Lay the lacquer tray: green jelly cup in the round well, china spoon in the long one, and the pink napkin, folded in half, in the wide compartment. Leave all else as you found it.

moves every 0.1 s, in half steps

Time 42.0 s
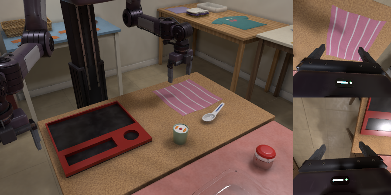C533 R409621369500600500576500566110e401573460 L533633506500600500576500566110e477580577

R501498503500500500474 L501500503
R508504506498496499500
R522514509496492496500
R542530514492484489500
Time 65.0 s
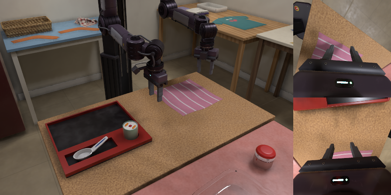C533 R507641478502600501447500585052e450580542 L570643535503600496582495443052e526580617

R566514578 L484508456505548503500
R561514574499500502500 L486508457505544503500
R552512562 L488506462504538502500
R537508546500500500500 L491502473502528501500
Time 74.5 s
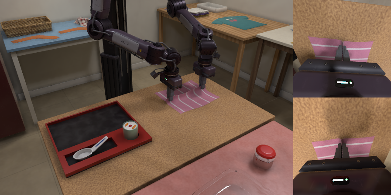C533 R523658498500600500447500585002e442579527 L566658525500600500552500415002e535575605

R504442493493490492500 L497438510493490492500
R505426491491488491500 L495422511491486491500
R508416488489486490500 L495414511489486490500
R513416484489486490500 L498412508489486490500
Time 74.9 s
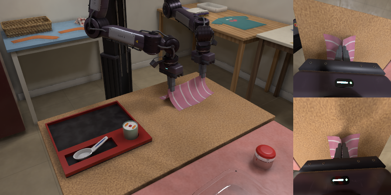C533 R524641495508599493440511579002e439579530 L565640526508599493560489421002e530579614

R519420471489486490500 L504416496489484490500
R525426459489486490500 L510424480490484488500
R533438443489486490500 L516438463490486488500
R539450432489486490500 L521452450489486490500
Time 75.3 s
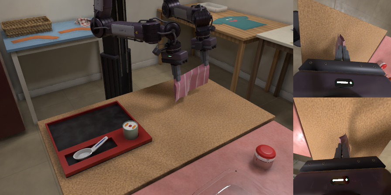C533 R530625486517598487432522570002e446580535 L567624522517597486567478429002e531578614

R541462424489486490500 L523464442489486490500
R542470421488486489500 L524470438490486488500
R544470421488486489500 L524472438489486490500
R542468421489486490500 L524472438489486490500
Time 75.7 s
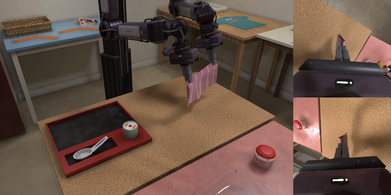C533 R540618468526595481427532561002e457581526 L572617508526595481572468439002e539574606

R543468423489486490500 L524474440489486490500
R543470428489488490500 L524476443488486489500
R533476443491490491500 L518480455491490491500
R523480460492492494500 L512484468494494495500
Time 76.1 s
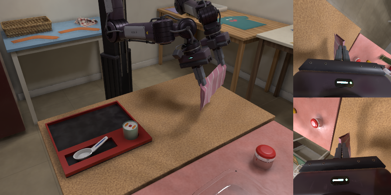C533 R549613453534591478425540552002e464579515 L577613496534591478575459448002e546568597

R509488482 L505492487496496496500
R501494498 L500496500
L499498506500500500500
hold
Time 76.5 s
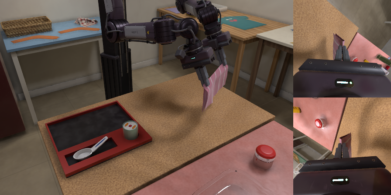C533 R551611449536590477424543549002e465578512 L578611493537590476575456451002e546567596

hold
hold
R499498502 L501498503
B497496494
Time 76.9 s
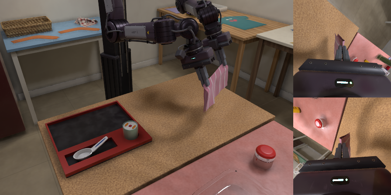C533 R551611449536590477424543549002e465578512 L578611493536590477575457451002e546567595

B490487481
B481477466
B473469453
B466462442
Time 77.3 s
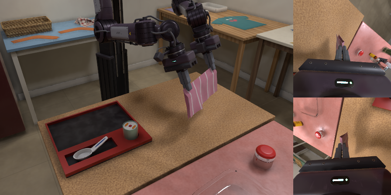C533 R527611439533590473429543556002e446578510 L559612480533590473571457444002e535567585

B462458435
B460456432
B460457432
B463460436
